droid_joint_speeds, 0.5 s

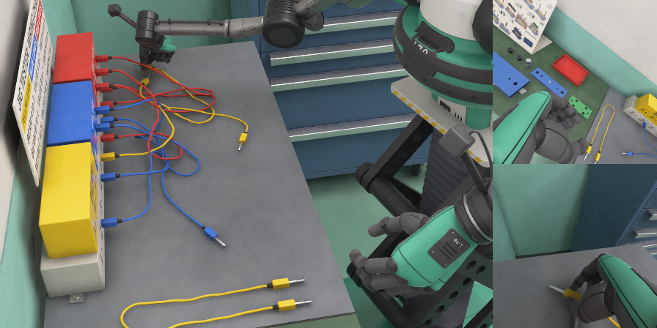R joints 32 37 19 47 -20 -78 119, 393 -747 30, 26 -31 -91, -79 -61 -2, 1, tips 15 36 124, 16 59 125, 7 44 64, -10 40 58, -21 40 52. L joints 53 112 -52 127 119 -35 63, 422 304 318, 14 -81 -57, -81 -42 40, 25, tips 15 -26 124, 21 -67 126, 4 -67 125, -12 -68 122, -27 -69 109. Torso joints 271. Base. Camera 805 795 939, -32 -71 -62, -90 43 -3

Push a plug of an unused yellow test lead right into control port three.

[-1.28, -0.18, 0.70, 1.32, 0.56, 0.12, -0.71, 1.00, 0.000, 0.000, 0.000, 0.000, 0.000, 0.000, 0.000, 0.002, -0.001, -0.001, 0.002, -0.002, 0.000, 0.000, 0.000, 0.00, -0.01, 0.00, -0.01, 0.00, 0.00, 0.00, 0.73, 0.000, 0.000, 0.000, 0.000, 0.000, 0.000, 0.000, 0.000, 0.000, 0.000, 0.000, 0.000, 0.000, 0.000, 0.000, 0.000, 0.000, 0.000, 0.000]
